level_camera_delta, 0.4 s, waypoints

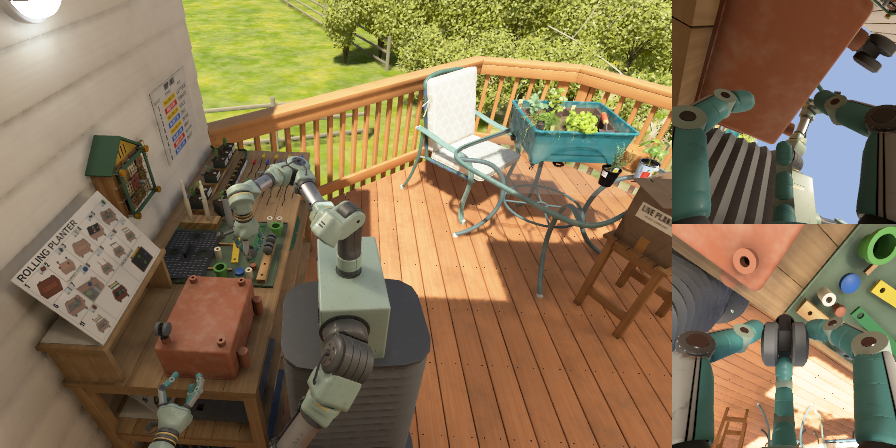R -303 963 1080, 0 100 1, -8 -1 100, 39, tips 0 -29 146, 26 16 146, -21 12 146. L -429 1097 652, 6 1 100, -86 -50 5, 62, tips 0 39 147, 34 -19 146, -34 -19 146. Base. Camera 1999, 0 61 79, 100 -1 0

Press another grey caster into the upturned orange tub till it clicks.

R481488343499449500485t500509497i488493496m509495496 L500500500500500500501t500500500i500500500m500500500 B500500500
